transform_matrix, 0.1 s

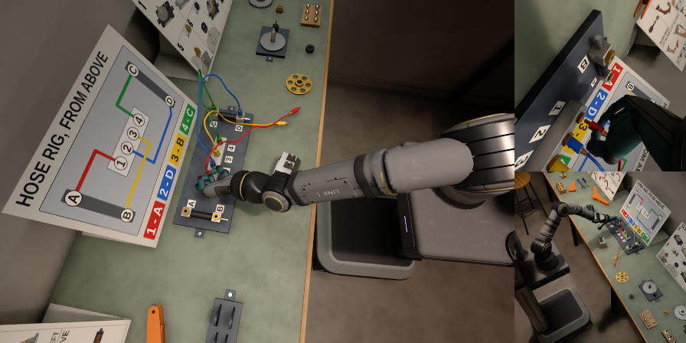R 677 36 889, 52 -74 -43, 79 61 -10, 2, tips 16 28 90, 15 48 92, 5 38 53. Base. Camera 538 267 1476, 2 -38 -92, -100 -9 1
matrix: -0.335 0.786 0.519 0.677 0.291 0.610 -0.737 0.036 -0.896 -0.096 -0.433 0.889; gripper: 0.002; thumb: 0.016 0.028 0.090; index: 0.015 0.048 0.092; middle: 0.005 0.038 0.053
base: 0.000 0.000 0.000

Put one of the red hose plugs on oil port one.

matrix: -0.336 0.786 0.519 0.677 0.291 0.610 -0.737 0.035 -0.896 -0.096 -0.434 0.888; gripper: 0.000; thumb: 0.016 0.033 0.088; index: 0.016 0.042 0.089
